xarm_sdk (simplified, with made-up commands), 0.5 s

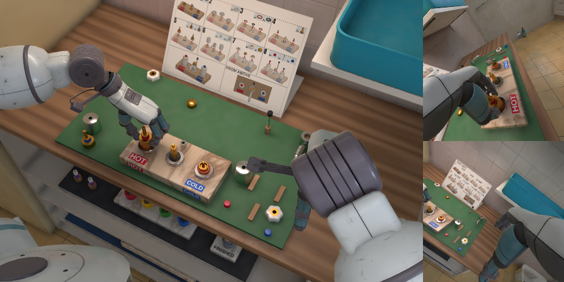R 627 -79 364, 0 0 -100, 90 44 0, 119, tips 21 -14 152, 30 130 154, 6 130 155. L 569 403 82, 1 0 -100, -61 79 -1, 26, tips 21 -35 152, 33 -83 154, 8 -80 153. Base. Camera 236 -276 1043, 38 46 -80, 76 -65 -1
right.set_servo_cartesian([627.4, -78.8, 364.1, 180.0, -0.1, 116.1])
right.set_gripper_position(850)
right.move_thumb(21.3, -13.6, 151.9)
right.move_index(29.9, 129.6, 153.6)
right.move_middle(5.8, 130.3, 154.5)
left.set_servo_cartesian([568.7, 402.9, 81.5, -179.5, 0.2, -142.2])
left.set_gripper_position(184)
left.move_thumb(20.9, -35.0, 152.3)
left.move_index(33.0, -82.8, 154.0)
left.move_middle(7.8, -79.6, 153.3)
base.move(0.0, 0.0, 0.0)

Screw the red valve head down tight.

right.set_servo_cartesian([627.2, -79.4, 364.1, 180.0, -0.1, 116.2])
left.set_servo_cartesian([568.3, 401.4, 82.4, -179.8, 0.5, -198.7])
left.set_gripper_position(78)
left.move_thumb(25.4, -66.1, 141.2)
left.move_index(31.0, -65.4, 148.7)
left.move_middle(7.7, -66.3, 147.8)
base.move(-0.1, 0.1, 0.0)
